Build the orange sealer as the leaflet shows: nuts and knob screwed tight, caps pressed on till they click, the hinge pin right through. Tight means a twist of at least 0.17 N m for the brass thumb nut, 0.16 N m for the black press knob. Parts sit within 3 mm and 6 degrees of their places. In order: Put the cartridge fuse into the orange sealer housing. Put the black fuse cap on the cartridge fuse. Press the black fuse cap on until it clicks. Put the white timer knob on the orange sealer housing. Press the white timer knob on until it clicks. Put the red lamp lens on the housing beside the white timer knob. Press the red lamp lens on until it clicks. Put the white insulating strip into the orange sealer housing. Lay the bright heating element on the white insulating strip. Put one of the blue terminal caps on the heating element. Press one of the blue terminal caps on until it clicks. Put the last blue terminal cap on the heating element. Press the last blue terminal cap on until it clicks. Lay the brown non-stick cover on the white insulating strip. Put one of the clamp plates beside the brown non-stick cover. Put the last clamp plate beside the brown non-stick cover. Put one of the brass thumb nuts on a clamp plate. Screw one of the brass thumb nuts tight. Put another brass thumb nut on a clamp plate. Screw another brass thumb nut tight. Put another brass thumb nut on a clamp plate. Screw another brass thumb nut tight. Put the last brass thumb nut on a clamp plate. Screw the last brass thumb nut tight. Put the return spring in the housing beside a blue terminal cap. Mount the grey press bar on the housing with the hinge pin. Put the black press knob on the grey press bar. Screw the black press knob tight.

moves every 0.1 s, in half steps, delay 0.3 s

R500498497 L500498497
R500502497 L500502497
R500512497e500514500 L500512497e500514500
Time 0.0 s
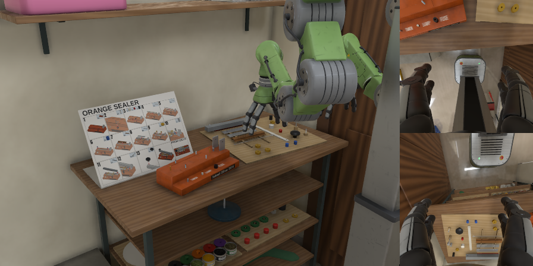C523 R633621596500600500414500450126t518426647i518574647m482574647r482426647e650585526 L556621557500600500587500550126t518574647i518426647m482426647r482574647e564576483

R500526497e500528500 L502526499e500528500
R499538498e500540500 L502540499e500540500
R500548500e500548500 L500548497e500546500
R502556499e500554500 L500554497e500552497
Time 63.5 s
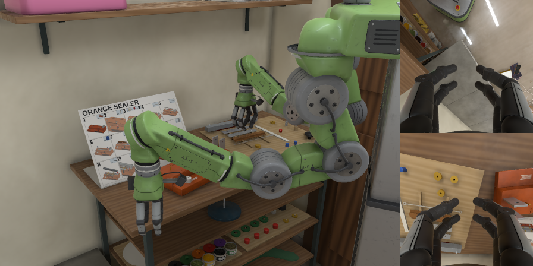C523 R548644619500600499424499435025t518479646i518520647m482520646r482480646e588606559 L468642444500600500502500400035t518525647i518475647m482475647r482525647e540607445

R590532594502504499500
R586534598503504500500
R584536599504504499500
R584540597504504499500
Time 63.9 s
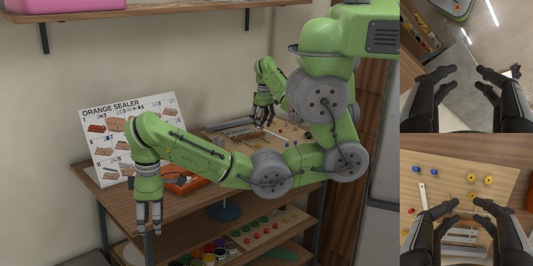C523 R569649636500600499422499438025t518479646i518520647m482520646r482480646e593608567 L468641444500600500502500400035t518525647i518475647m482475647r482525647e540607445

R583542595504506499500
R573544585
R556544568503504500500
R536534543
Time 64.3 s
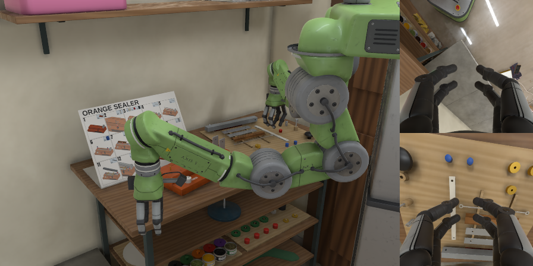C523 R586657656500600499420499440025t518479646i518520647m482520646r482480646e597609582 L468641444500600500502500400035t518525647i518475647m482475647r482525647e540607445

R518516519504502499500
hold
hold
hold
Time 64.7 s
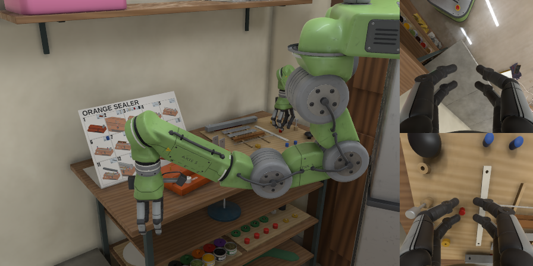C523 R598666670500600498419498442025t518479646i518520647m482520646r482480646e601607594 L468641444500600500502500400035t518525647i518475647m482475647r482525647e540607445

hold
hold
R499498498
hold
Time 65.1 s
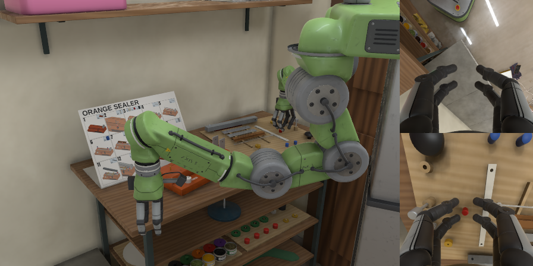C523 R599667671500600500418500442025t518479646i518520647m482520646r482480646e601607594 L468642444500600500502500400035t518525647i518475647m482475647r482525647e540607445

hold
hold
hold
hold
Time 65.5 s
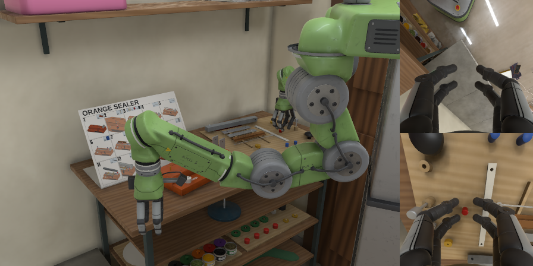C523 R599667671500600500418500442025t518479646i518520647m482520646r482480646e601607594 L468641444500600500502500400035t518525647i518475647m482475647r482525647e540607445

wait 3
R502496496
hold
hold
R500498497
hold
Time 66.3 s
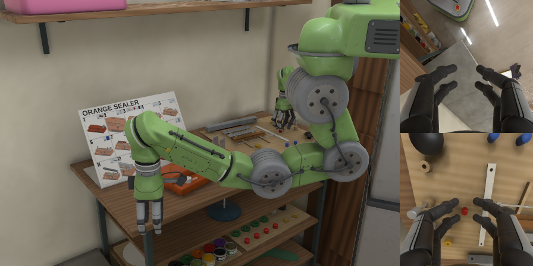C523 R599666671500600500418500442025t518479646i518520647m482520646r482480646e601607594 L468641444500600500502500400035t518525647i518475647m482475647r482525647e540607445

R500502497
R504518499
R507532502
R506524501
hold
R502498499
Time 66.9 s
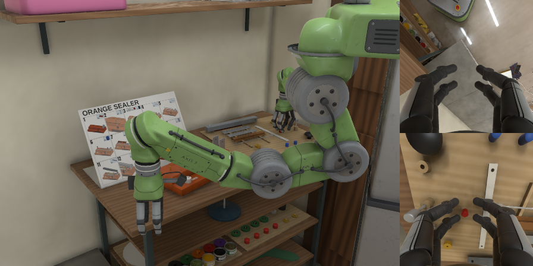C523 R599669671500600500418500442025t518479646i518520647m482520646r482480646e601608594 L468641444500600500502500400035t518525647i518475647m482475647r482525647e540607445

Re500480497
Re500480497
hold
hold
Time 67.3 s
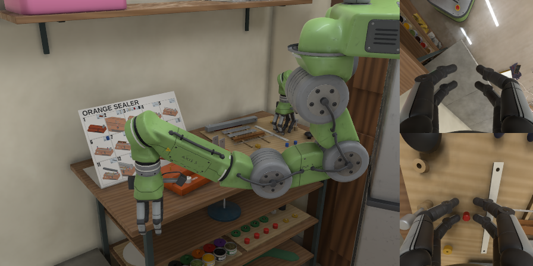C523 R600672671500600500418500442025t518479646i518520647m482520646r482480646e601609594 L468641444500600500502500400035t518525647i518475647m482475647r482525647e540607445

R500498497m500491500r500509500
hold
hold
Rm500495500r500505500
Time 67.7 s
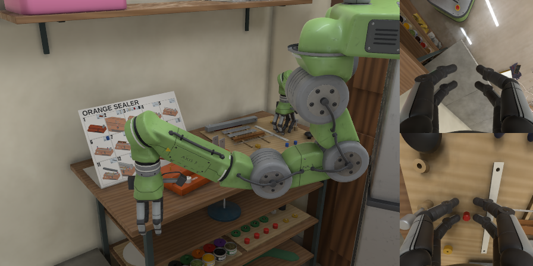C523 R600672671500600500418500442025t518479646i518520647m482520646r482480646e601607594 L468641444500600500502500400035t518525647i518475647m482475647r482525647e540607445

Rm500493500r500507500
Rm500490499r500510499
Rm500488497r500512497
Rm500486495r500514495
Rm500485493r500516493
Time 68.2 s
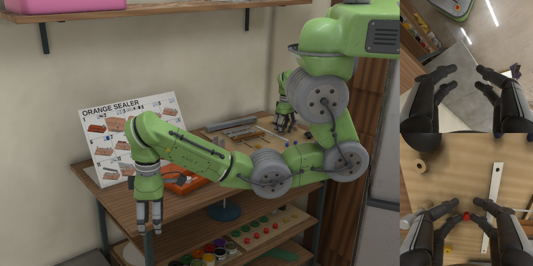C523 R600671671500600500418500442025t518479646i518520647m482514648r482486648e601607594 L468641444500600500502500400035t518525647i518475647m482475647r482525647e540607445

Rr500515493
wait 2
R498476494
R493454488
R482446474500498500500
R467454455
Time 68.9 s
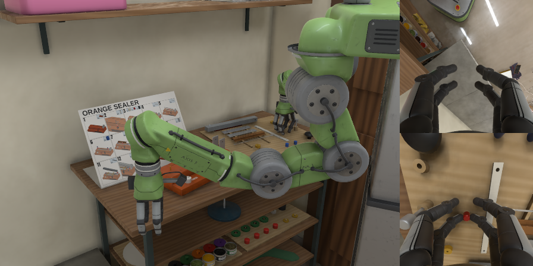C523 R600671671500600500418500442025t518479646i518520647m482513648r482487648e601607594 L468641444500600500502500400035t518525647i518475647m482475647r482525647e540607445

R447454433500498500500
R431452417500496500500
R424452404
R422452401497496500500
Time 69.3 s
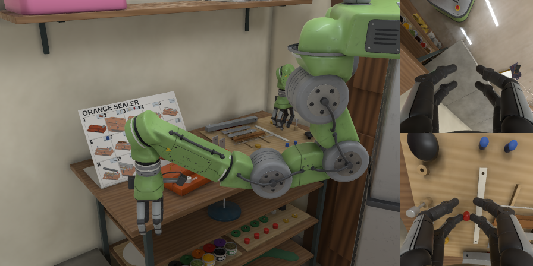C523 R596663666500600500419500442025t518479646i518520647m482513648r482487648e600607589 L468641444500600500502500400035t518525647i518475647m482475647r482525647e540607445

R419456404496496501500
R417460405496496501500
R411464410497496500500
R404468415497496500500
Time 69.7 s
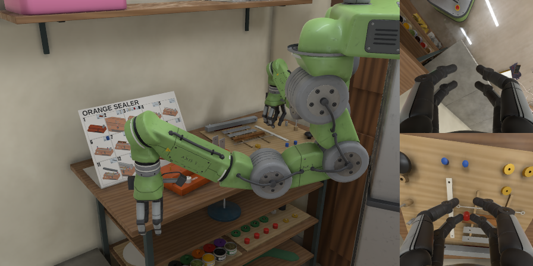C523 R580653648500600501420501440025t518479646i518520647m482513648r482487648e595608574 L468641444500600500502500400035t518525647i518475647m482475647r482525647e540607445

R400472419498494501500
R395476420
R395480420497496502500
R397484418496496501500
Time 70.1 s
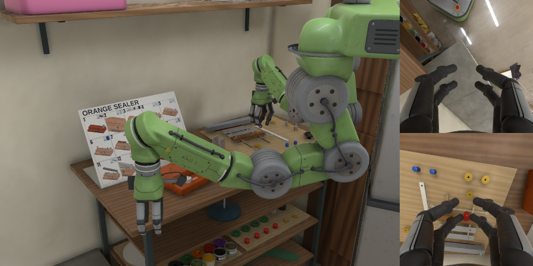C523 R562645630501600501422501437025t518479646i518520647m482513648r482487648e591607562 L468641444500600500502500400035t518525647i518475647m482475647r482525647e540607445

R400490413497496500500
R404492408498496501500
R415496399500496503500
R423500390500496503500
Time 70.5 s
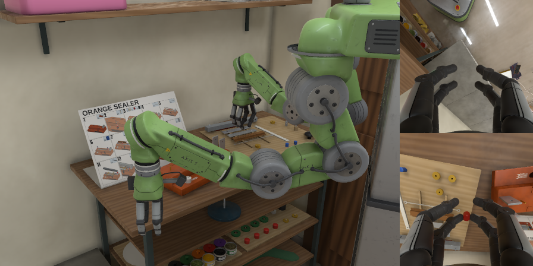C523 R541641613501600500424501435025t518479646i518520647m482513648r482487648e586605557 L468642444500600500502500400035t518525647i518475647m482475647r482525647e540607445

R432504385498496501500
R438508383498494501500
R444514381
R447520381498496501500e482512471
